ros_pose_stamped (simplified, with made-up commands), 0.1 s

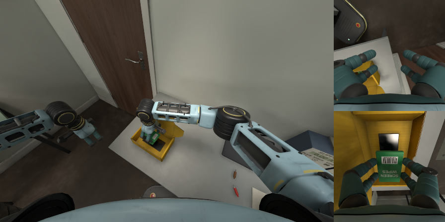R 408 85 884, 0 0 -100, -85 53 0, 50, tips 18 -32 131, 19 34 131, -19 33 131, -19 -33 131. L 375 365 925, 8 0 -100, 70 71 5, 49, tips 19 33 116, 19 -32 116, -19 -33 116, -19 33 116. Base. Head 0 52. Camera 128 2 1453, 61 0 -79, 0 -100 0
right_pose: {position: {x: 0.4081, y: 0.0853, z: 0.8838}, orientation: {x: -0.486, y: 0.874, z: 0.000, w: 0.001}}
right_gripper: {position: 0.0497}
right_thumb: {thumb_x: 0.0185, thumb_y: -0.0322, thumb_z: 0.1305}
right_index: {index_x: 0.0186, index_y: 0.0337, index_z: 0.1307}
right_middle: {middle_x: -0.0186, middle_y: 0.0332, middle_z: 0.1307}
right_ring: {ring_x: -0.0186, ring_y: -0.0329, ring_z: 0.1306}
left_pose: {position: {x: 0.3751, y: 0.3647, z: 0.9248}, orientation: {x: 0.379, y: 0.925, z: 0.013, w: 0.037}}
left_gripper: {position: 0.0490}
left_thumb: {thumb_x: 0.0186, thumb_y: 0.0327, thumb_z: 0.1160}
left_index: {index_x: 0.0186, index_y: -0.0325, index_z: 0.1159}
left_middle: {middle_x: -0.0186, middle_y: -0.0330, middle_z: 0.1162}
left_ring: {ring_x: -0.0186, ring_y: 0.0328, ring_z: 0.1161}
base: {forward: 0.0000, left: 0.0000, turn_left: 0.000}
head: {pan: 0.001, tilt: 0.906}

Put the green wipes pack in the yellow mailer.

right_pose: {position: {x: 0.4081, y: 0.0855, z: 0.8722}, orientation: {x: -0.485, y: 0.874, z: 0.000, w: 0.002}}
right_gripper: {position: 0.0349}
right_thumb: {thumb_x: 0.0185, thumb_y: -0.0254, thumb_z: 0.1299}
right_index: {index_x: 0.0186, index_y: 0.0215, index_z: 0.1290}
right_middle: {middle_x: -0.0186, middle_y: 0.0213, middle_z: 0.1291}
right_ring: {ring_x: -0.0186, ring_y: -0.0221, ring_z: 0.1290}
left_pose: {position: {x: 0.3751, y: 0.3650, z: 0.9246}, orientation: {x: 0.379, y: 0.925, z: 0.012, w: 0.037}}
left_gripper: {position: 0.0485}
left_thumb: {thumb_x: 0.0186, thumb_y: 0.0343, thumb_z: 0.1163}
left_index: {index_x: 0.0186, index_y: -0.0334, index_z: 0.1160}
left_middle: {middle_x: -0.0186, middle_y: -0.0334, middle_z: 0.1163}
left_ring: {ring_x: -0.0186, ring_y: 0.0337, ring_z: 0.1162}
base: {forward: 0.0001, left: -0.0003, turn_left: 0.000}
head: {pan: 0.003, tilt: 0.906}
